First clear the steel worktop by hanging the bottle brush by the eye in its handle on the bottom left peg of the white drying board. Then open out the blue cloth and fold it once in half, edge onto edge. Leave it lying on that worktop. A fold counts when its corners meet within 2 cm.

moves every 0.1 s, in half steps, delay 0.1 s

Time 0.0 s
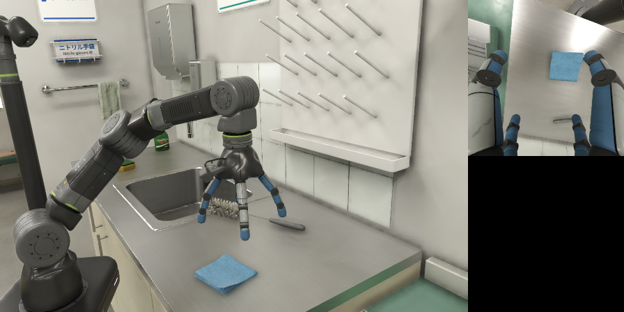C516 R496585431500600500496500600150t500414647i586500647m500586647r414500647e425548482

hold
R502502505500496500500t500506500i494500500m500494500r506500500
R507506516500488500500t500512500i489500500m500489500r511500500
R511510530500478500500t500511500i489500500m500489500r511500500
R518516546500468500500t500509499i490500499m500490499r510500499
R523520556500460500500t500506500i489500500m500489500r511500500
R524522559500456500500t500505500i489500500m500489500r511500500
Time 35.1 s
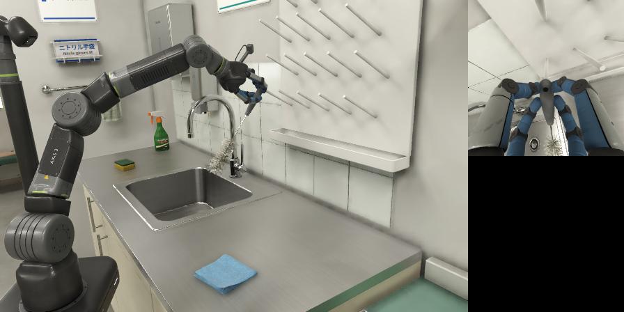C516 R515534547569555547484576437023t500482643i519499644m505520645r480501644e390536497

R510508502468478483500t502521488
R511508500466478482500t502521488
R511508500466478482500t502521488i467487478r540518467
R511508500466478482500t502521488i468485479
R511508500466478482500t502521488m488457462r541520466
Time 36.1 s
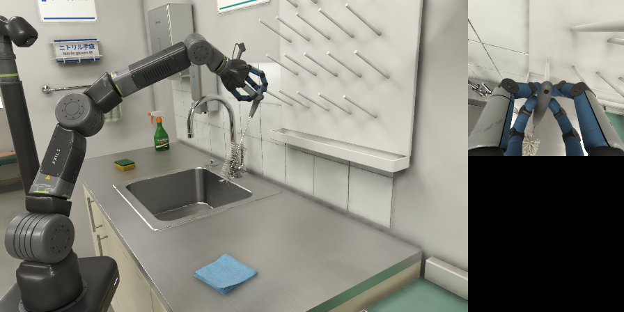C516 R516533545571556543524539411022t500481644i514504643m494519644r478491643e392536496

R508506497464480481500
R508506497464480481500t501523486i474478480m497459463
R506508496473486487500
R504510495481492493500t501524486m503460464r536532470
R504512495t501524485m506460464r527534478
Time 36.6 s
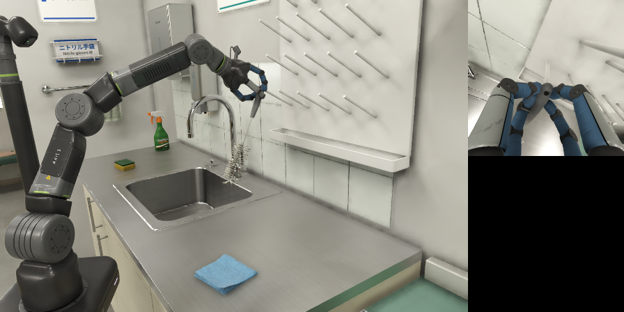C516 R517533545572555542540516410019t500480644i509506641m488516642r490482636e392536496

Ri477476481m507461465r526535480
hold
Rt500525485i477476480m509462465r525536481
R503512497504508506500
R503514499516514513500i476476479m509462466r524536482
R502514501525520519500
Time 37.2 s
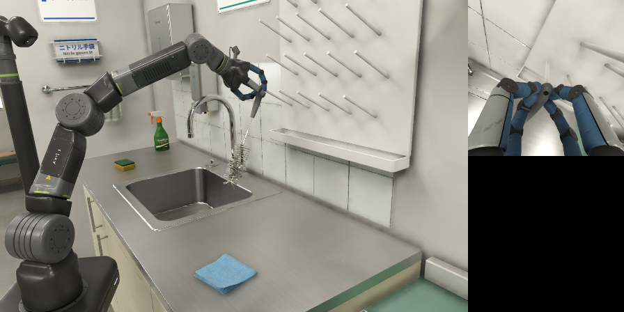C516 R517533545572556542539517410018t500480644i509506641m491514642r490482637e392536496

R501514503528522522500t500526484i476476478m508463466
R502514505530524523500
R502514505530524523500i474478477m504464468r524536482
R503512508532524522500
R504512510532524522500t500526483i471479475m497466470
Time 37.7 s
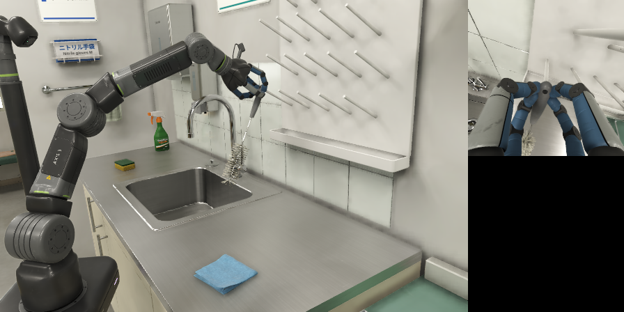C516 R516533545570557543522541411017t500480644i513503642m503513641r489483637e393537497

R504510510532524522500e506502502
R506510511532524522500
R506510511534524522500i467481473m491466471r524534482
R506510513534524522500t500527483i464499473m492468476r526515482
R507510514534524522500
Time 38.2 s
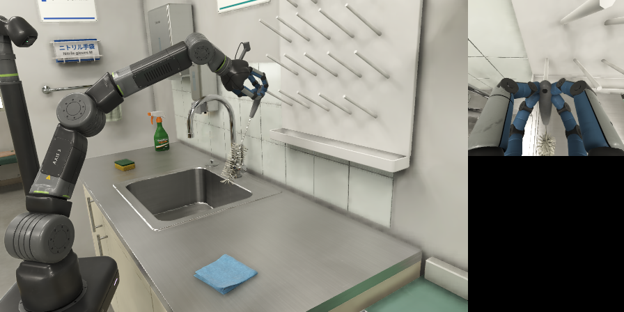C516 R516534546568557546500563422015t500481644i517500643m510512640r490486638e392537497

R508510512534524522500
R507510509534524522500
R509510510534524522500
R509510510534524522500
R509512510534522522500
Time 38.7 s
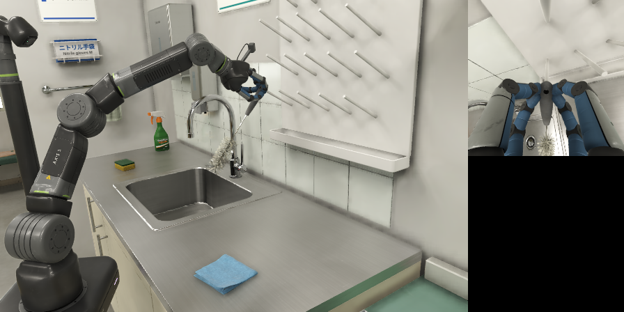C516 R515534547568556549479578441014t500483643i517503643m511513640r490488638e393537498

R507512509527518517500
R508512507
hold
hold
R503506503501500503500t500521486i468498477m491471480r522511484
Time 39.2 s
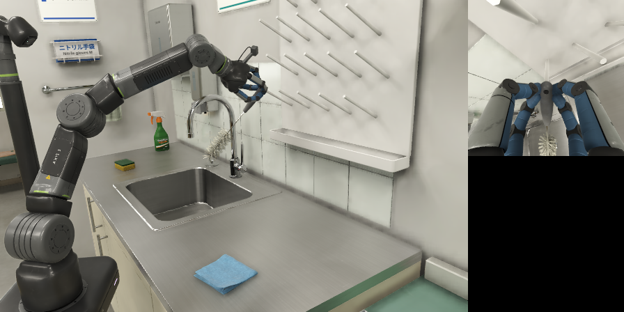C516 R515533548568554550468583454014t500483643i517503643m511513640r490487638e392537498

R497500501500500500500t500509495i485499492m496487493r510504494
R496498500t500499500i499500500m500500501r499500500
Rt500499500i501500500m500501500
Rt500499500m499501500r498500500
Rt500499499i500500499m498501499r498500500
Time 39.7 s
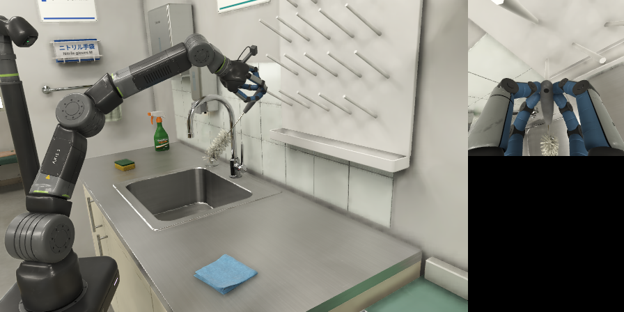C516 R515533548568554550468583454019t500480644i521503644m513515641r488487638e391537498

Rt500496499i503500499m498505500r495501501
Rt500486501i513498501m496517503r484506505
Rt500484502i517497502m490522505r481508506
Rt500490503i512498503m490518505r483509506
Rm492508503r490507504
Ri501500501m496501501r494504502
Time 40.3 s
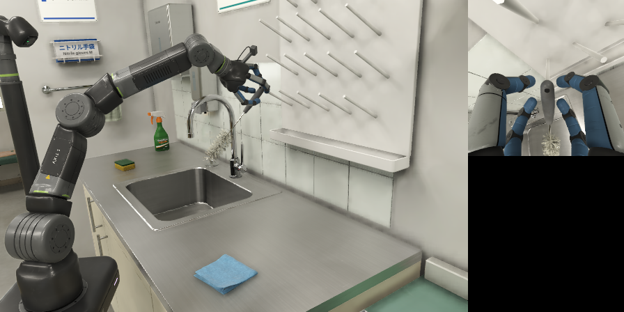C516 R515533548568554550468583454056t500464646i536500646m503536646r469496645e391537498

Rr497502501
R500502500
R493508501498502495500r499501500
R484516502496504488500e454486497
R478522502496504483500
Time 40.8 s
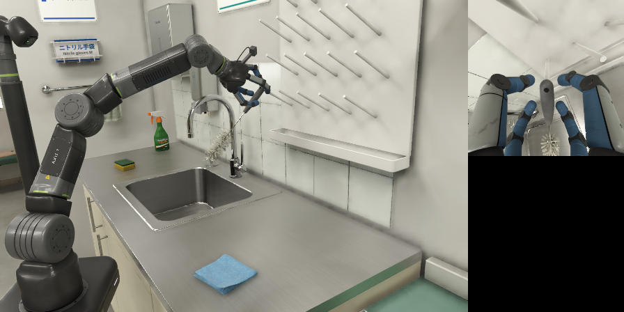C516 R514534548569553549469583454056t500464647i536500647m500536646r465500646e388536498

R478526500494506483500
R486518498
R491510501
hold
hold
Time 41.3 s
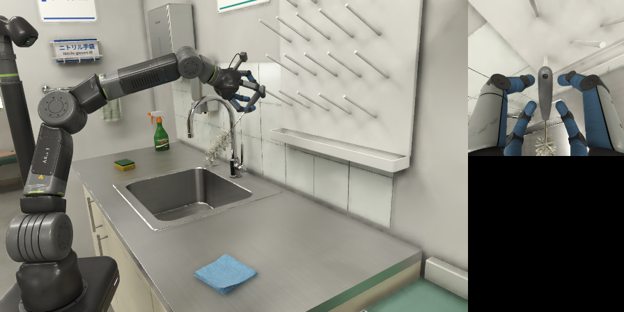C516 R511537548575548546475584452056t500464647i536500647m500536646r464500646e380534498

hold
Rt500503500i497500500m500498500r502500500
Rt500505500i495500500m500496500r505500500
Rt500505500i495500500m500496500
Rt500505500i495500500m500496500r505500500
Rt500505500i495500500m500496500r505500500
Rt500505500i495500500m500496500r505500500
